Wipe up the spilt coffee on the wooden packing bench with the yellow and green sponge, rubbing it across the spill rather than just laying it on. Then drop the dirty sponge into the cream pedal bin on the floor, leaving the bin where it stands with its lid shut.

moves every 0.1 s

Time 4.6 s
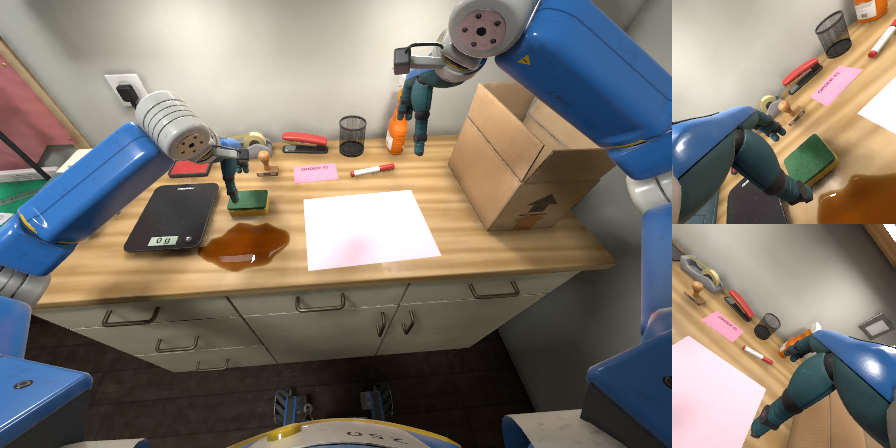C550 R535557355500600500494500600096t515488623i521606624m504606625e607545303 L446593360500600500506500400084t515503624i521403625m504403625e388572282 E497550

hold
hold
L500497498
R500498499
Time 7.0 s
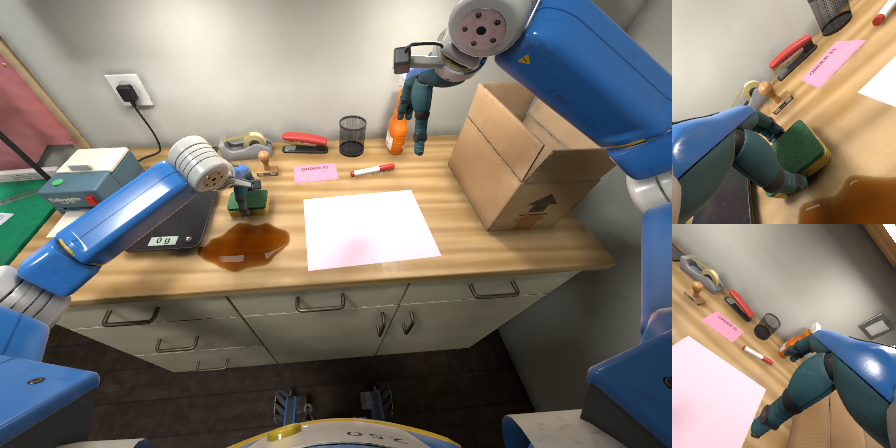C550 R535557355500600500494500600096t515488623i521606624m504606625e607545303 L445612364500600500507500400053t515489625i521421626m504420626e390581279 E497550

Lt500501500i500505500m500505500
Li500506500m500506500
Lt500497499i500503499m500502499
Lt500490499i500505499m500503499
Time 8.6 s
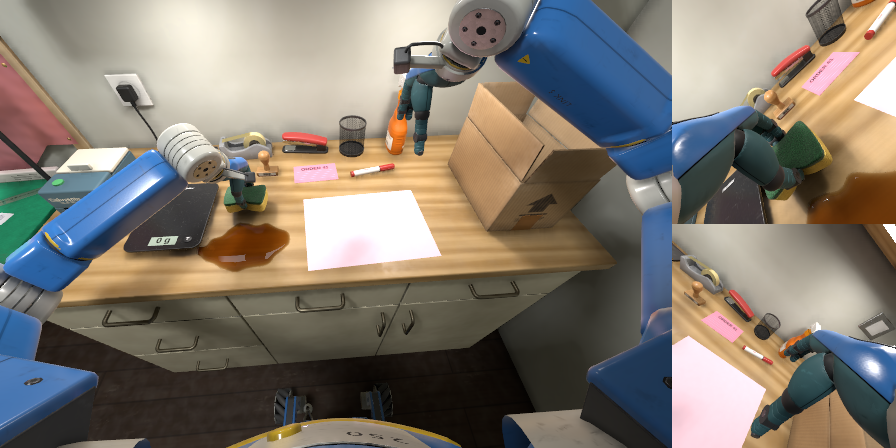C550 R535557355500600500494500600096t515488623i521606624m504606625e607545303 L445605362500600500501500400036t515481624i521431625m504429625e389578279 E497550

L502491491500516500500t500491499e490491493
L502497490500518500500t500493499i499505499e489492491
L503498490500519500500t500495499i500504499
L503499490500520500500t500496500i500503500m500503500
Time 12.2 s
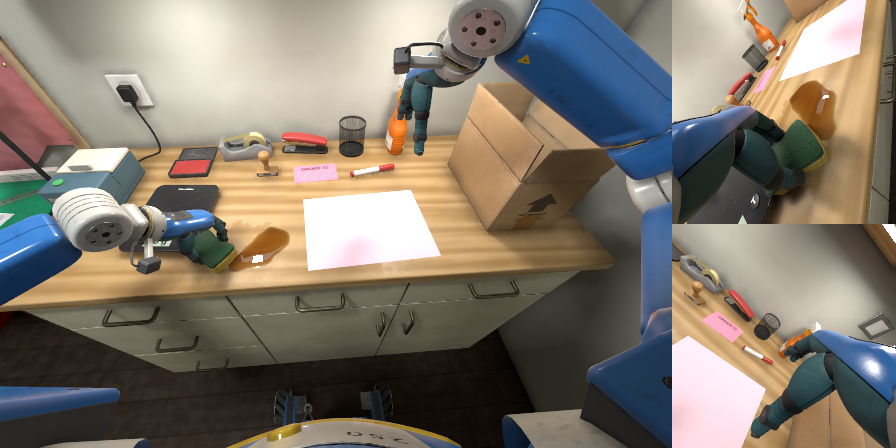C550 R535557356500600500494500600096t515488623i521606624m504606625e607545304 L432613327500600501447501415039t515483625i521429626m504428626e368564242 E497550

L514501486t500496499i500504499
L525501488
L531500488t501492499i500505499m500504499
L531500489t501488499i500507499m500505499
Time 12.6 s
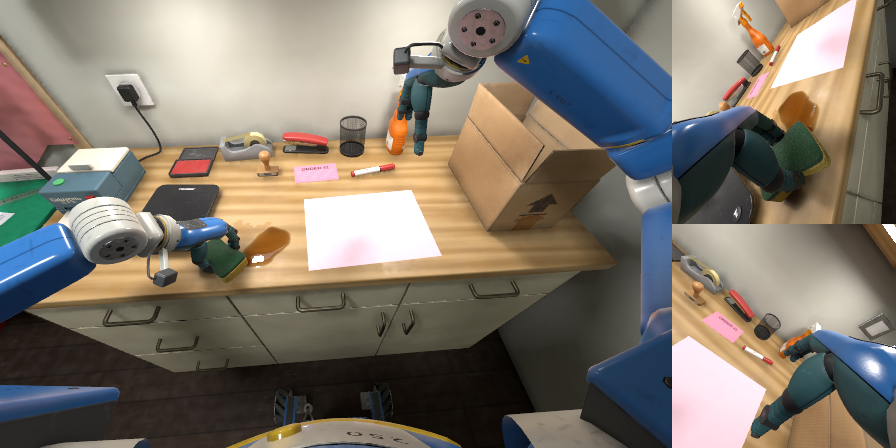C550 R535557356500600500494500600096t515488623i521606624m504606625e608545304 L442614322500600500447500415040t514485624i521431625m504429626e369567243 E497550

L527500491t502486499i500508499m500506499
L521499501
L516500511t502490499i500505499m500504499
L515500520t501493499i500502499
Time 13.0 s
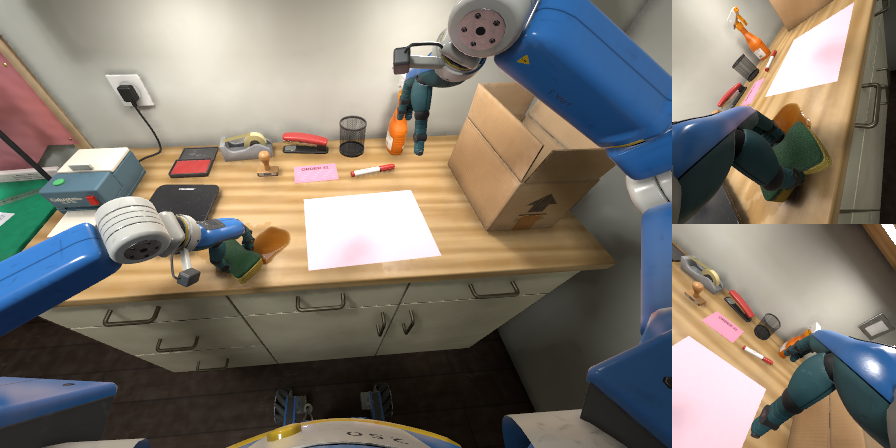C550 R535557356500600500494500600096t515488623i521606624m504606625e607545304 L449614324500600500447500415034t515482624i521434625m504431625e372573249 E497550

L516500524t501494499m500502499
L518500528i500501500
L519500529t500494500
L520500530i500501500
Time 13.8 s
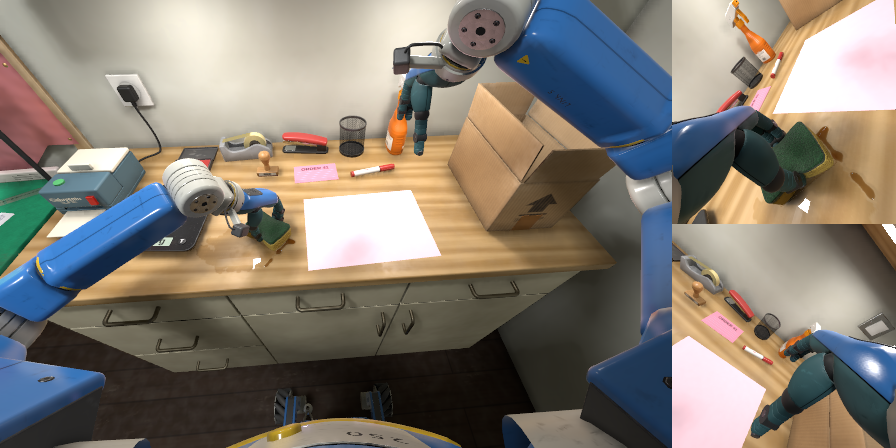C550 R535557356500600500494500600096t515488623i521606624m504606625e607545304 L462614345500600500447500415041t515487625i521432625m504431626e386581272 E497550

L513500518t501488499i500504499m500503499
L511500502
L509500486
L508500476t501489499
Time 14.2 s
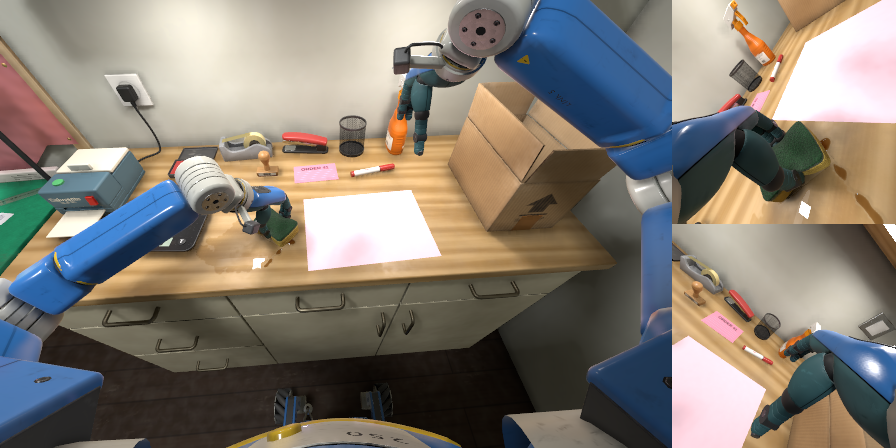C550 R535557356500600500494500600096t515488623i521606624m504606625e607545303 L466614344500600500447500415037t514484625i521432625m504430625e389583275 E497550

L507500474t501492499
L500500474i500503500
L493500475t501495500m500503500
L486500474i500503500
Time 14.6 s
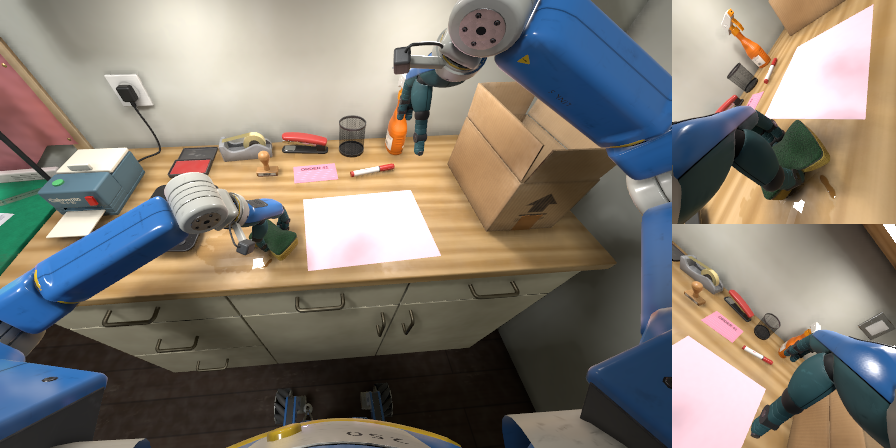C550 R535557356500600500494500600096t515488623i521606624m504606625e607545303 L465614335500600501447501415038t515483625i521430626m504429626e385583270 E497550

L483500472i500503499
L483501472t500495499m500503499
L485501476
L491501485
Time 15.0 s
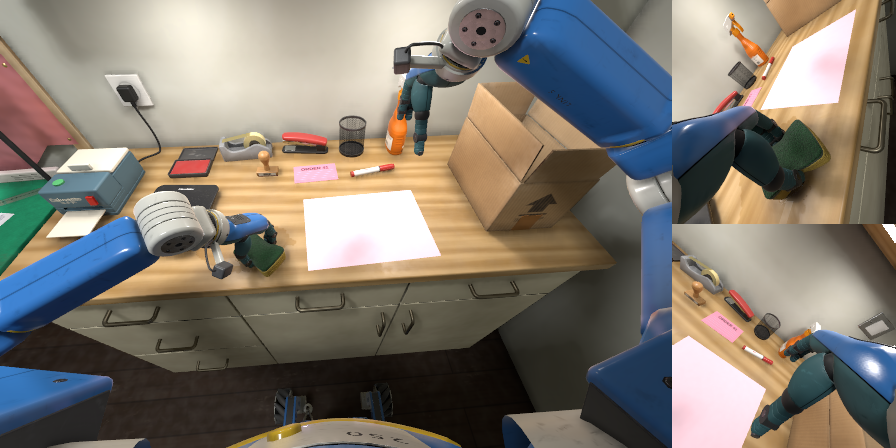C550 R535557356500600500494500600096t515488623i521606624m504606625e607545304 L459614325500600501447501415040t515484624i521429626m504429626e378580260 E497550

Lt500495500
L499500498t500491499i500506499m500505499
Lt500490499i500508499
hold
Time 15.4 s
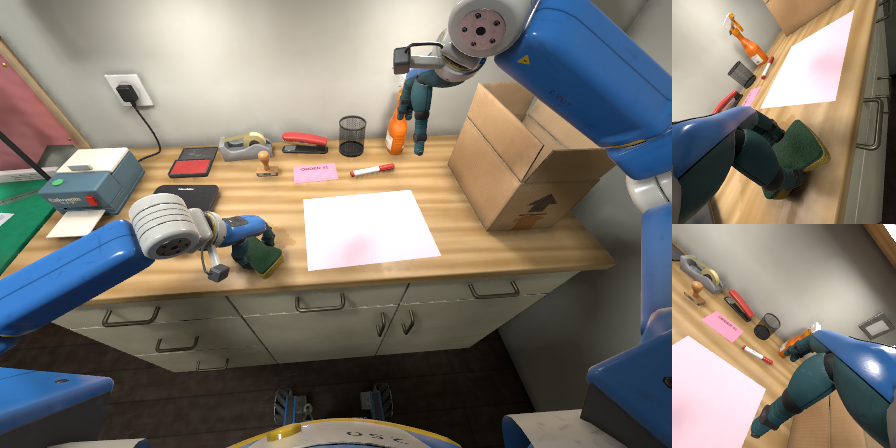C550 R535557356500600500494500600096t515488623i521606624m504606625e607545303 L459614325500600500447500415037t515482624i521430626m504429626e377579258 E497550

L499496499t500492499i500506499
L498487500t500494499i500504499
L497475503t500495500
L496462507m500503499
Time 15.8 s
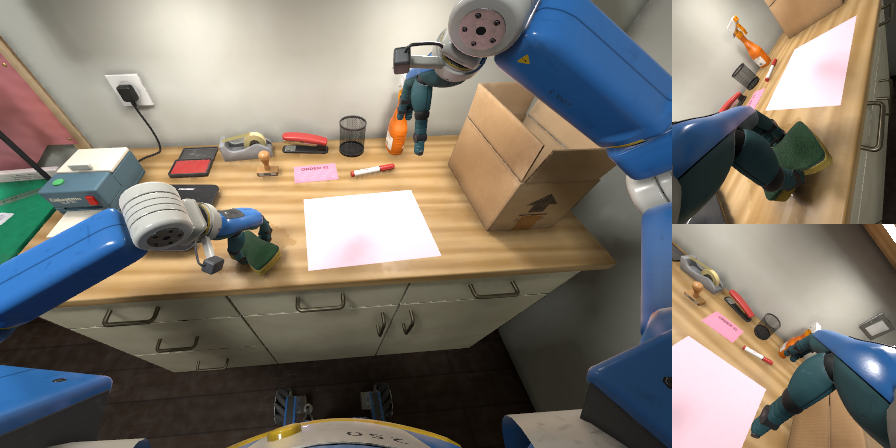C550 R535557356500600500494500600096t515488623i521606624m504606625e607545304 L458607325500600500447500415039t515484625i521431626m504430626e377577259 E497550

L497453510t500495500i500503500
L499448514
L501449516
L502453517499500500500
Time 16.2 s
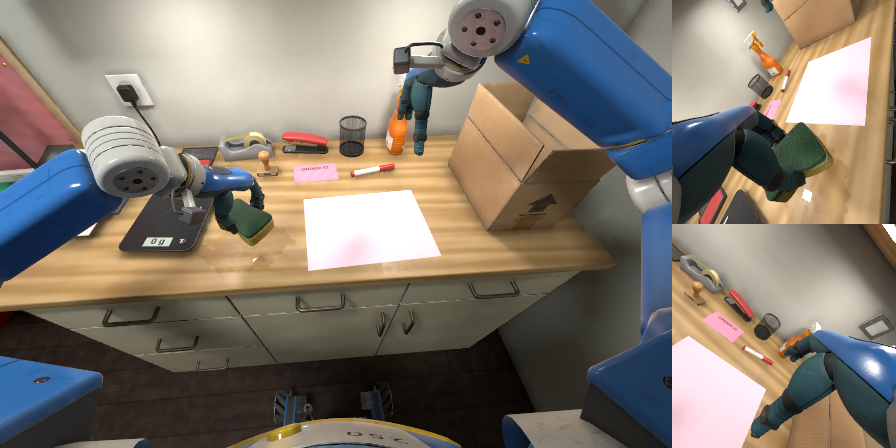C550 R535557356500600500494500600096t515488623i521606624m504606625e607545304 L458587331500600500447500415040t515485625i522430626m504429626e378568268 E497550

L503461515
L503470512t501494499i500503499
L502482506
L501491502
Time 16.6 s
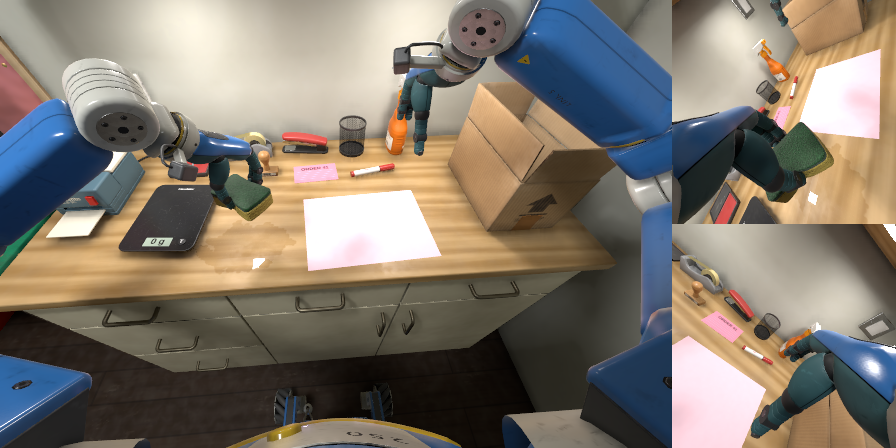C550 R535557356500600500494500600096t515488623i521606624m504606625e607545303 L458577336500600499447499415041t515486625i522430626m504429626e380563276 E497550

Lt500492499i499504499
Lt500488499i499506499m501505499
Lt500487499i499507499
Lt500487499
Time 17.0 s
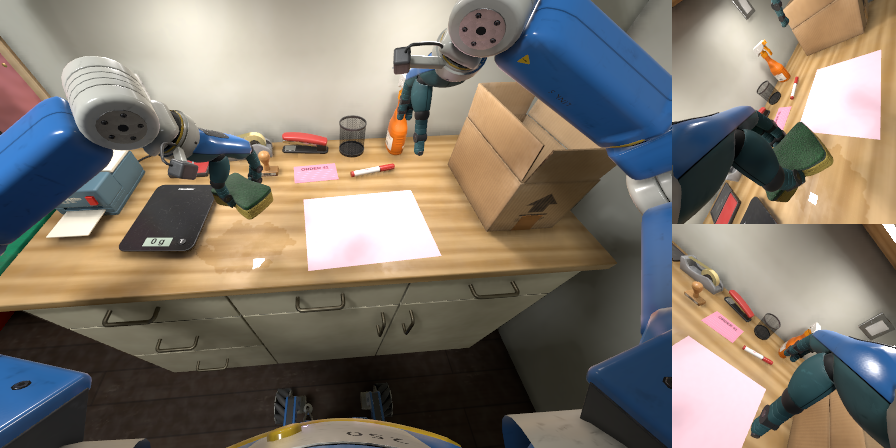C550 R535557356500600500494500600096t515488623i521606624m504606625e607545303 L458577336500600499447499415038t515483625i521431626m504430626e381562276 E497550

Lt500490499 B497500495
Lt500493499i500504499m500504499 B492499486
Lt500494499m500503499 B486498476
L502497496501500501500t500495499i500503499 B480497467
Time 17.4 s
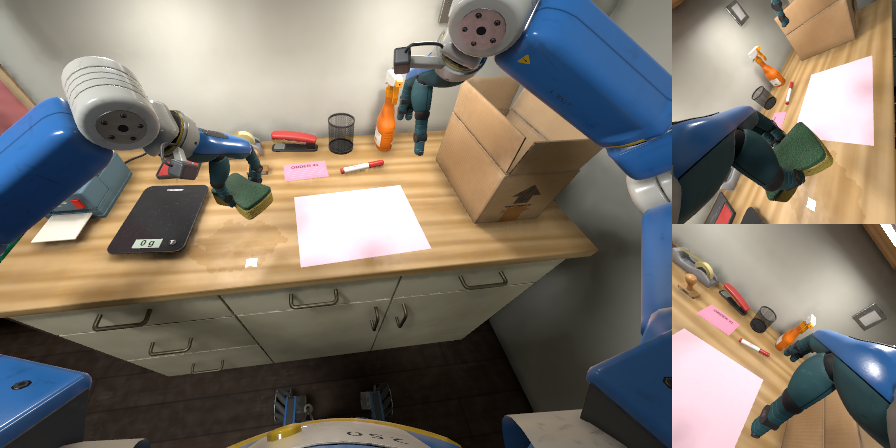C550 R535557355500600499494501600096t515488623i521606624m504606625e607545305 L459577336500600499447499415038t515484625i521431626m504430626e380562275 E497550

B474497458
L502497497t500494500i500502500 B469497449
Lt500494500 B465497442
B461496435
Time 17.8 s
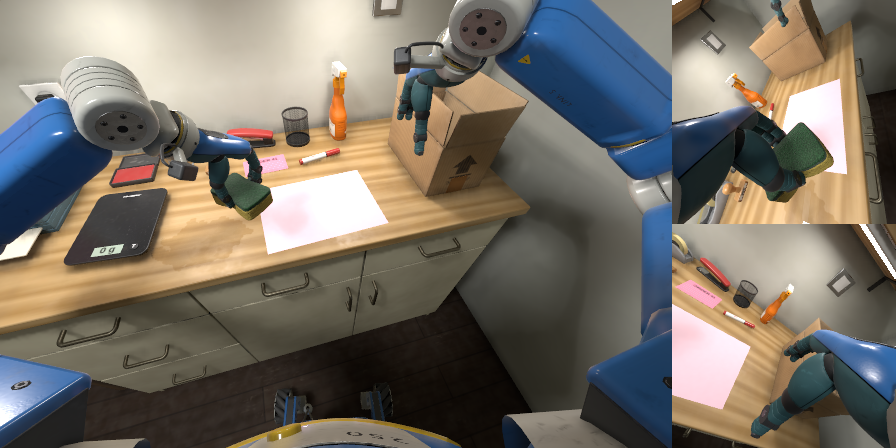C550 R535557355500600500494500600096t515488623i521606624m504606625e605545308 L458577336499600499447499415041t515486625i521430626m504429626e378562275 E497550

B458496429
B455496424
B453497422
B452497420
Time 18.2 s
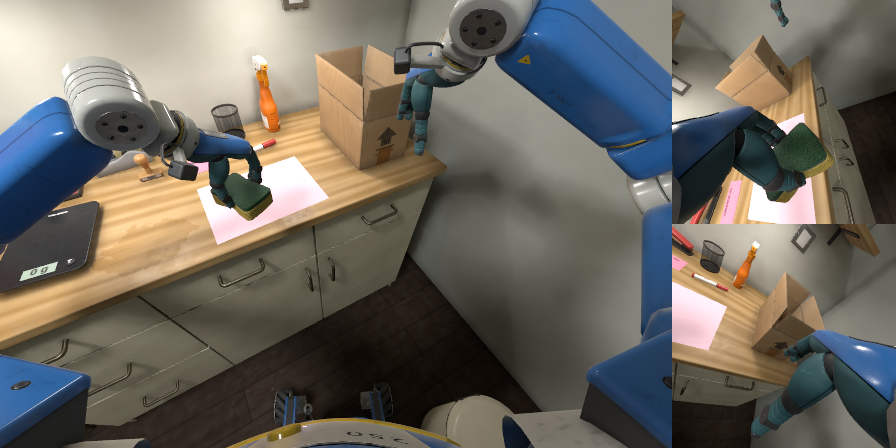C550 R535557355500600500494500600096t515488623i521606624m504606625e603545309 L458577336499600499447499415041t515486625i521429626m504429626e377562275 E497550

B452497419
B452496419
Lt500493499m500503499 B454496423
B456496425
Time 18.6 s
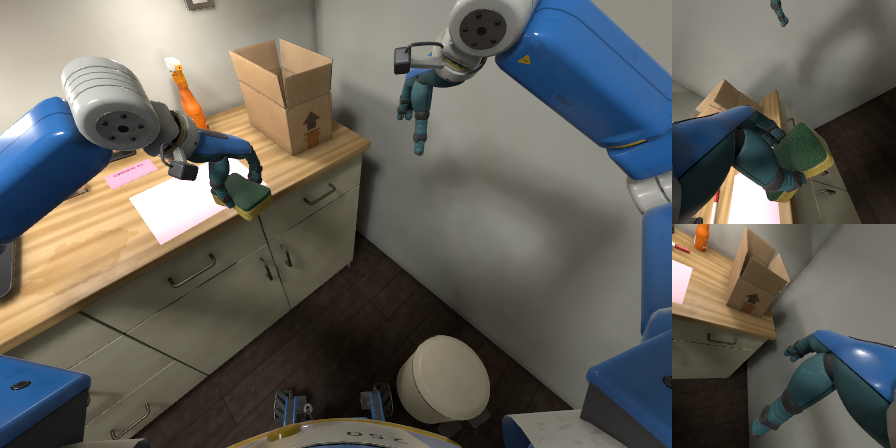C550 R535557355500600500494500600096t515488623i521606624m504606625e604545309 L458577336499600500447499415041t515486625i521429626m504429626e377562275 E497550

B458497429
B462497436
B466497442
B470497449
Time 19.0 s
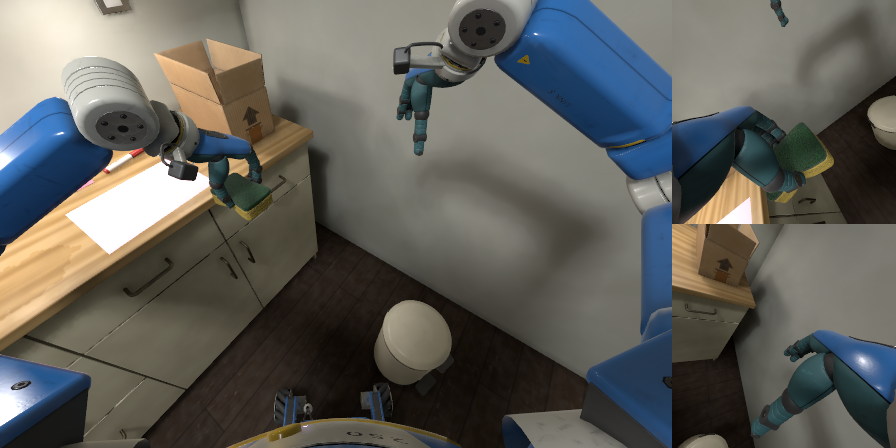C550 R535557356500600500494500600096t515488623i521606624m504606625e604545308 L458577336499600500447499415041t515486625i521429626m504429626e378562276 E497550

B475497458
B481497468
B487498477
B492499487
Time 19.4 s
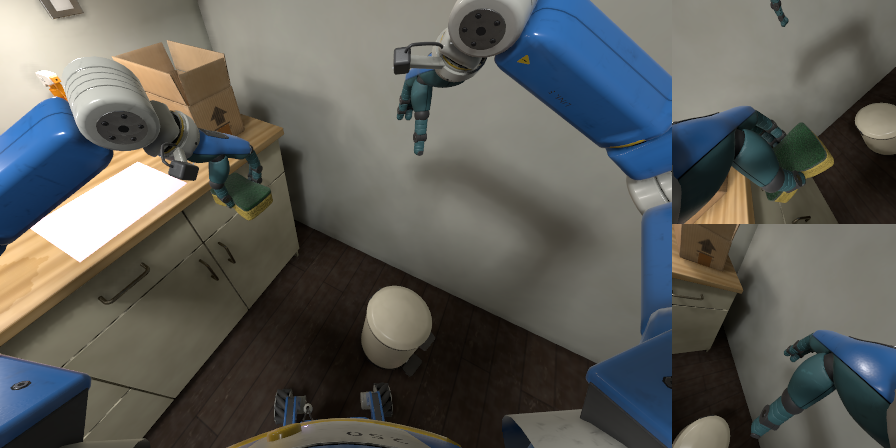C550 R535557356500600500494500600096t515488623i521606624m504606625e606545305 L458577336499600500447499415041t515486625i521429626m504429626e379562277 E497550

hold
hold
hold
hold
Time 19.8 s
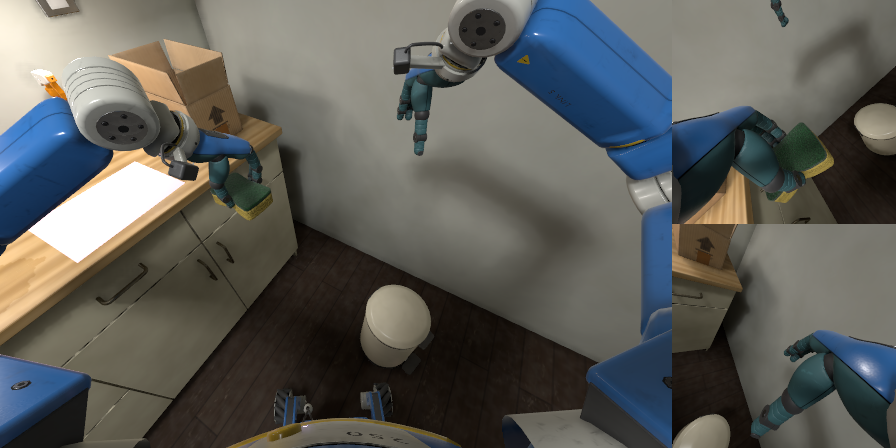C550 R535557356500600500494500600096t515488623i521606624m504606625e607545303 L458577336500600500447499415041t515486625i521429626m504429626e381562276 E497550

hold
hold
hold
hold
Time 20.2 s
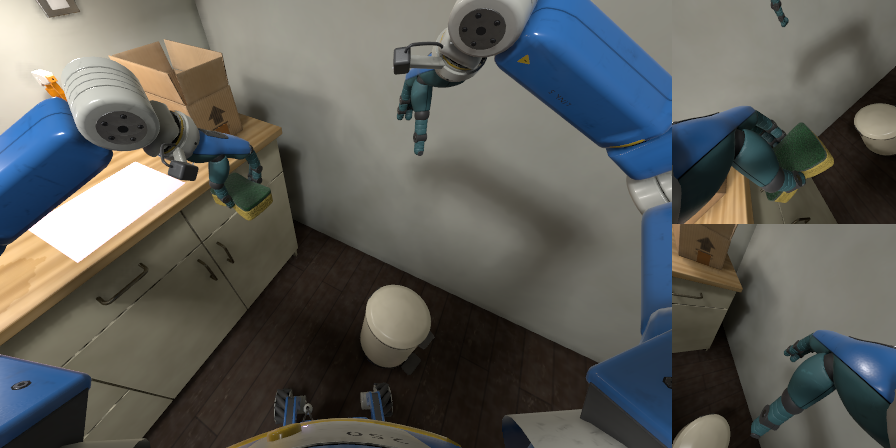C550 R535557356500600500494500600096t515488623i521606624m504606625e607545304 L458577336499600500447499415041t515486625i521429626m504429626e380562276 E497550

hold
B494497496
B482491489
B468484482
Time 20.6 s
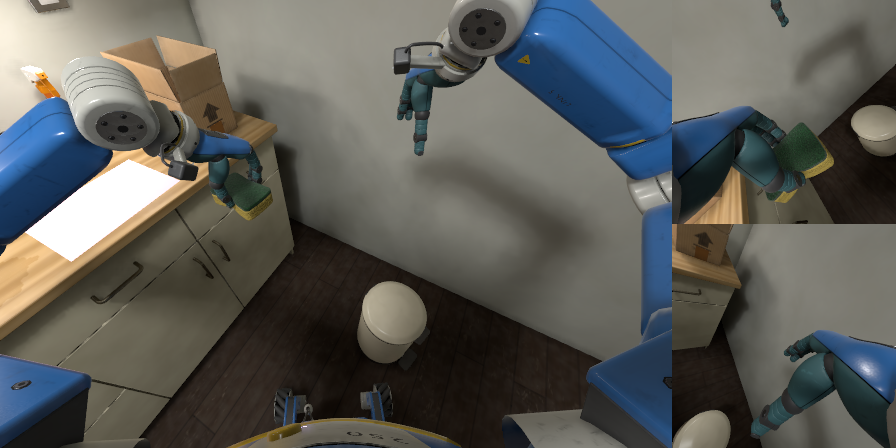C550 R536558355501600499494501600096t515488623i521606624m504606625e608544304 L459578335500600499447499415041t515486625i521429626m504429626e381562275 E497550

B457479477
B453477474
Lt500492500 B455479475
B463483479
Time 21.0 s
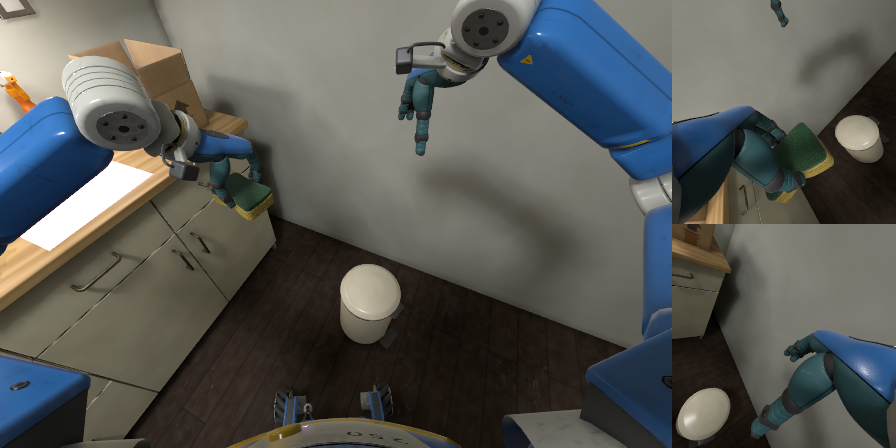C550 R535557356499600500494500600096t515488623i521606624m504606625e604545307 L458576336499600500447500415041t515486625i521429626m504429626e377562279 E497550

B476489486
Lt500493499 B490496494
hold
hold
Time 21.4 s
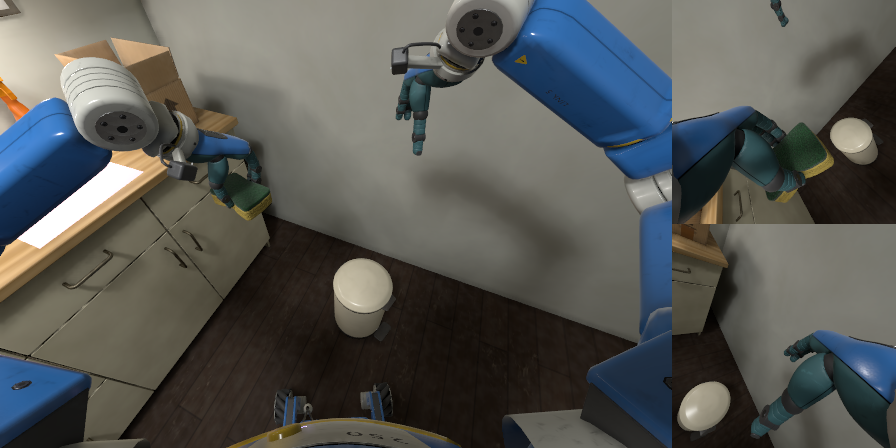C550 R534557356500600500494500600096t515488623i521606624m504606625e606545304 L458577336499600500447499415041t515486625i521429626m504429626e380562276 E497550

hold
hold
hold
hold
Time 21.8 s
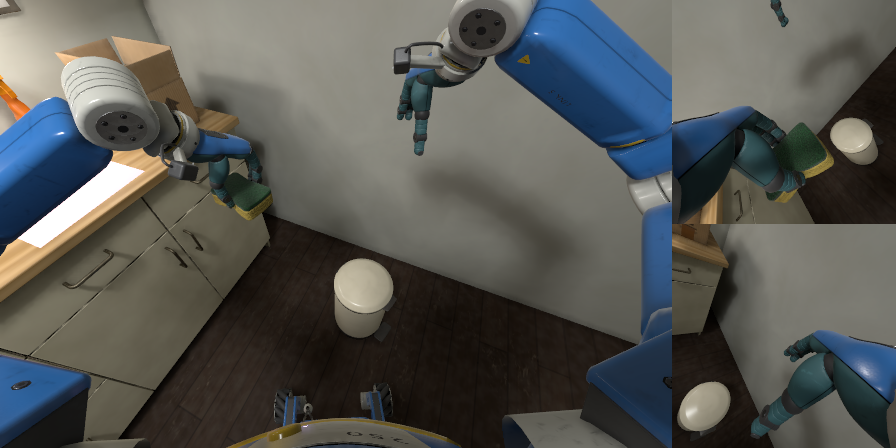C550 R535557356500600500494500600096t515488623i521606624m504606625e607545304 L458577336499600500447500415041t515486625i521429626m504429626e380562276 E497550

hold
hold
hold
hold
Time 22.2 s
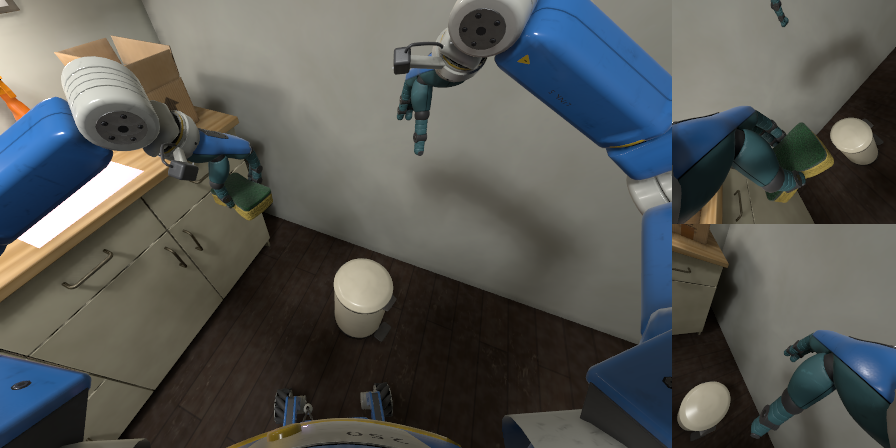C550 R535557356500600500494500600096t515488623i521606624m504606625e607545303 L458577336499600500447499415041t515486625i521429626m504429626e380562276 E497550

hold
R500502499 L500501499
R500506499e500508500 L500506499e501508501
R500512499e499514501 L500512499e501514501
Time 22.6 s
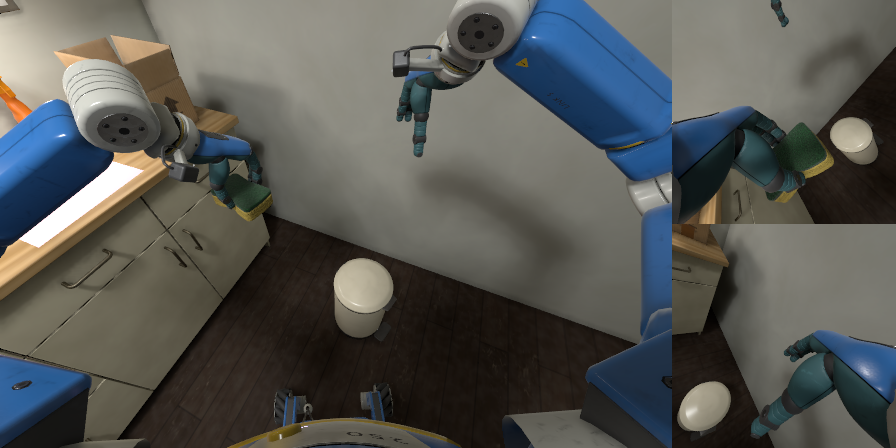C550 R535558356500600500494500600096t515488623i521606624m504606625e607544304 L458578336499600500447499415041t515486625i521429626m504429626e380562276 E497550

R501516499e499519501 L501517499e501519501
R500520499e500521500 L500520499e500520500
R500526499e501524499 L500525499e500524499
R500523499e500523500 L500523499e500523500
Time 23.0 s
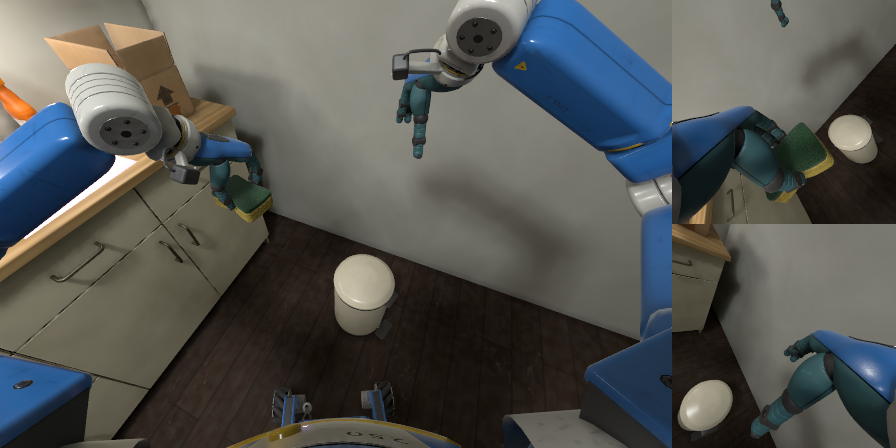C550 R535559356500600500494500600096t515488623i521606624m504606625e608544303 L458579336499600500447499415041t515486625i521429626m504429626e380562276 E497550

R500521499e500523500 L501522499e501523501
R500520499e500522500 L500520499e501522501
R501521499e500522500 L500520499e501523501
R501520499e500523500 L500520499e501523501
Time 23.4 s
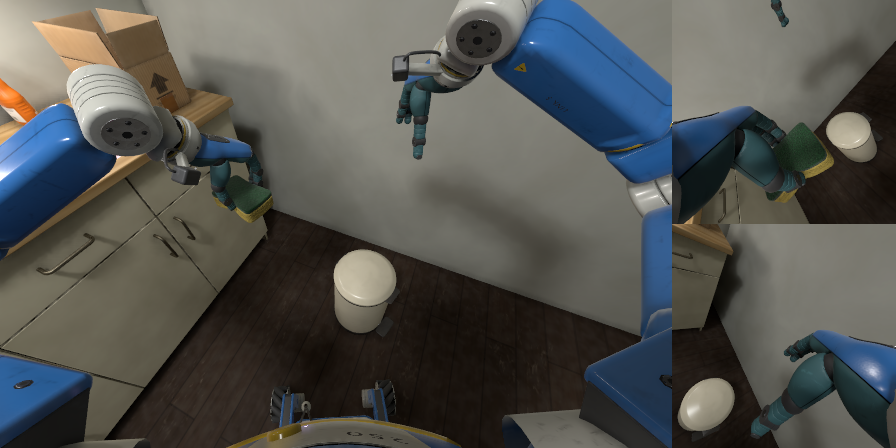C550 R535559356500600500494500600096t515488623i521606624m504606625e608544303 L458579336499600500447499415041t515486625i521429626m504429626e380562276 E497550

R500519499e499522501 L501520499e501522501
R500519498e499521501 L500519499e500520501
R500520498e499522500 L500520499e500521501
R500521499e499524501 L500521499e500523501
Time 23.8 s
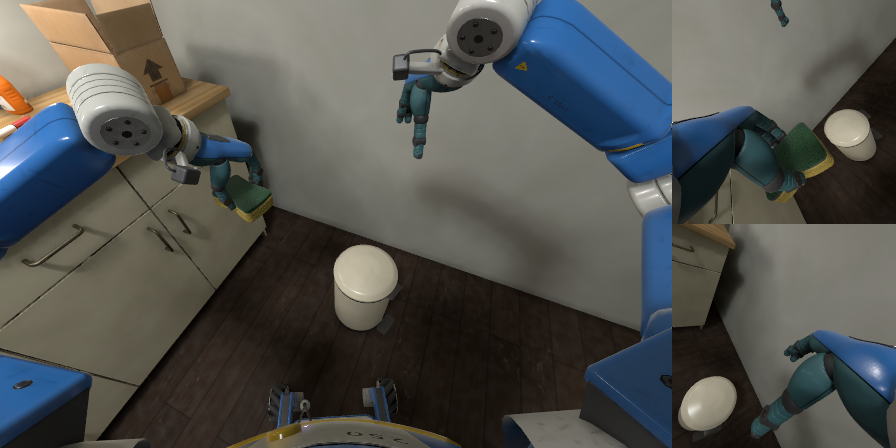C550 R535559355500600500494500600096t515488623i521606624m504606625e608544303 L458579336499600500447499415041t515486625i521429626m504429626e380562276 E497550

R500523499e499525500 L501523499e501526501
R500522499e500524500 L500522499e501524501
R501522499e500524500 L500522499e500524500
R501521499e500523500 L500521499e500523500
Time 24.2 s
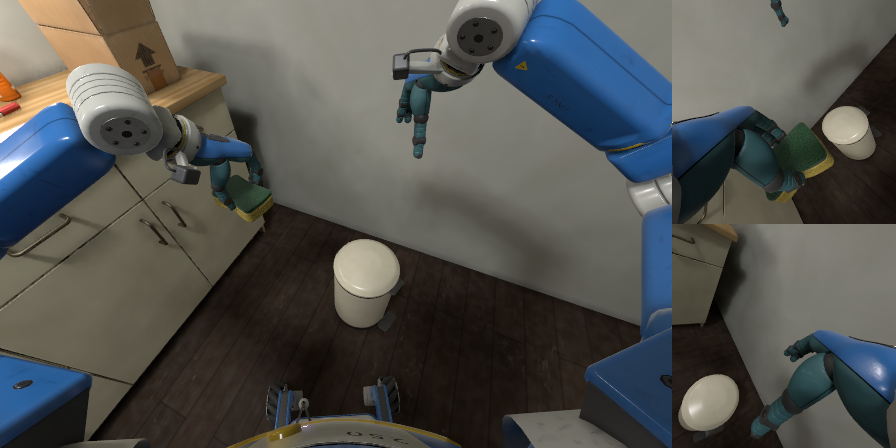C550 R535559356500600500494500600096t515488623i521606624m504606625e608544303 L458579336499600500447499415041t515486625i521429626m504429626e380562276 E497550

R500521499e500523500 L500521499e501523501
R500521499e499523501 L501520499e501523501
R500519499e499521501 L500519499e501521501
R500520499e500521500 L500520499e500521500
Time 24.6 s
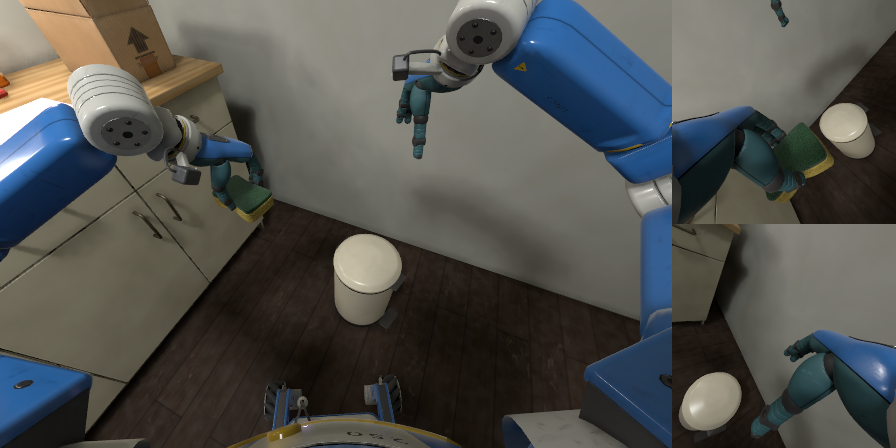C550 R535559356500600500494500600096t515488623i521606624m504606625e608545303 L458579336499600500447499415041t515486625i521429626m504429626e380562276 E497550

R500520499e500521500 L500519499e500521500
R500518499e499520500 L500517499e501520501
R500516499e499519501 L501516499e501519501
R501513499e499517501 L501514499e500517502
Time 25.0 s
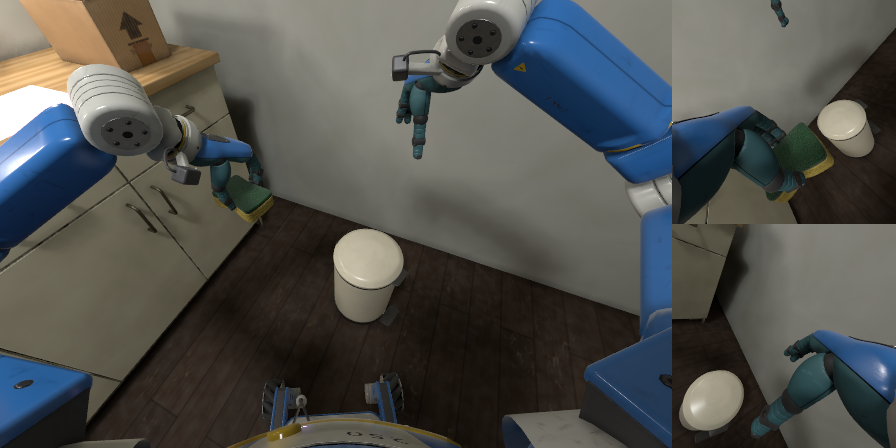C550 R535559356500600500494500600096t515488623i521606624m504606625e608545303 L458579336500600500447499415041t515486625i521429626m504429626e380563276 E497550

R501509499e499514501 L500509499e500513502
R500504499 L500504499e501509502
R500500499 L500499499e502502502
hold
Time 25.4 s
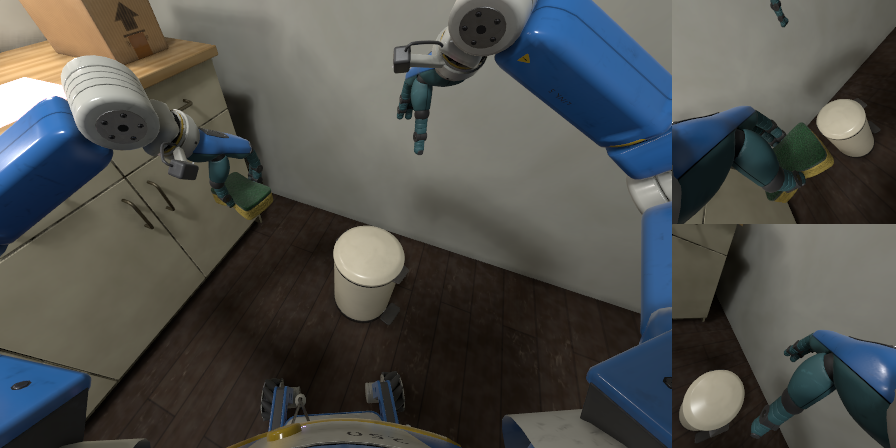C550 R535557356500600500494500600096t515488623i521606624m504606625e607545304 L458577336499600500447499415041t515486625i521429626m504429626e381562276 E497550

hold
hold
R500500499 L500500499
R500503499e500504500 L500503499e500504500
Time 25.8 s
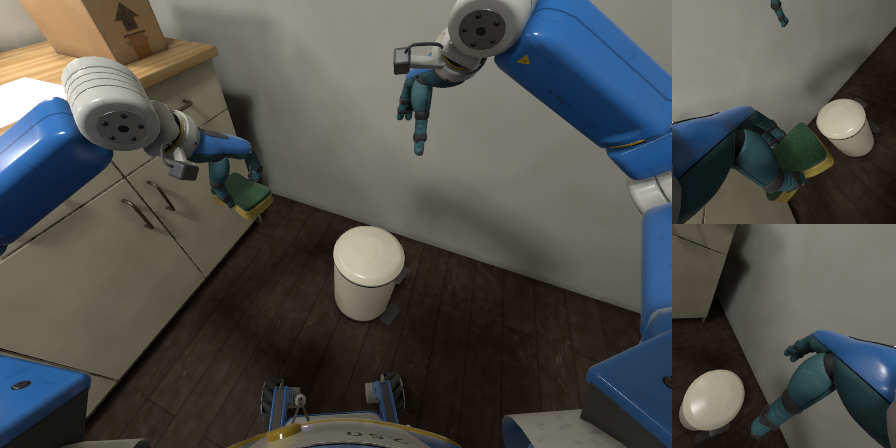C550 R535557356500600500494500600096t515488623i521606624m504606625e607545304 L458577336499600500447499415041t515486625i521429626m504429626e381562276 E497550

R500507499e500509500 L500508499e500509500
R500513499e499515501 L500513499e500515501
R500517499e499520501 L500517500e501519501
R501522499e500523500 L500521500e501522500
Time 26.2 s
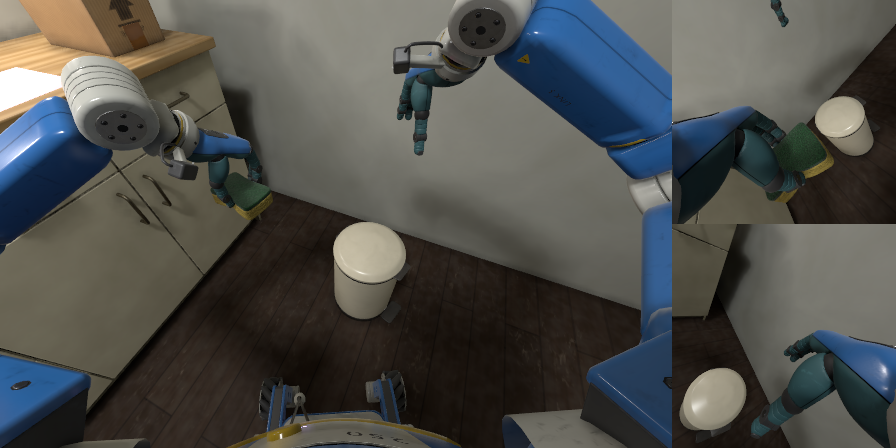C550 R535557356500600500494500600096t515488623i521606624m504606625e607544304 L458577336499600500447499415041t515486625i521429626m504429626e380561276 E497550

R501524499e501523499 L500524499e500523499
R500526499e501524499 L501526499e500525499
R500523499e500523500 L501523499e500524500
R500521499e499523501 L500521499e500523501
